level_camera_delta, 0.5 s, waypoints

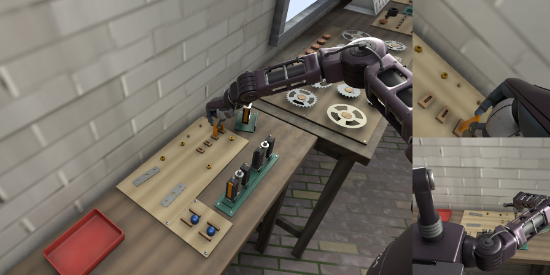R 33 605 674, 0 100 0, -79 0 62, 3, tips 12 28 104, 14 50 106, 6 37 56, -8 33 50, -18 34 45. Base. Camera 1536, 0 70 71, 100 -1 0

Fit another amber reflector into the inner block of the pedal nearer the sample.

R532413461500500500497t501508498i501491497m500500498r500501499l500502498 B500500500
